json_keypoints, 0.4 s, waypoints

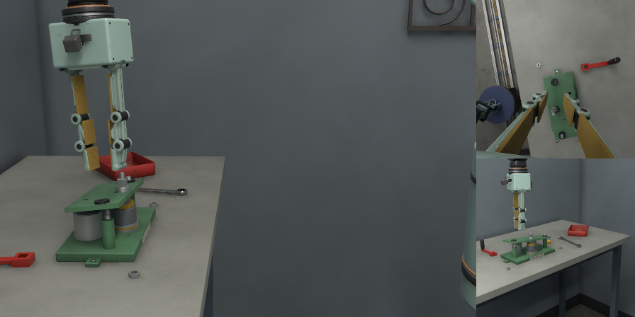R 618 -628 175, 2 10 -99, 30 -95 -9, 44. Base. Camera 1315 198 440, -78 -58 -25, -60 80 0
{"arm": {"points": [615.0, -640.4, 294.7, 608.1, -597.8, 178.3, 627.2, -658.2, 172.4]}, "base": [0.0, 0.0, 0.000]}

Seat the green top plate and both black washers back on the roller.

{"arm": {"points": [647.0, -626.7, 278.1, 631.2, -584.1, 162.5, 667.8, -635.9, 156.0]}, "base": [0.1, 0.0, 0.000]}
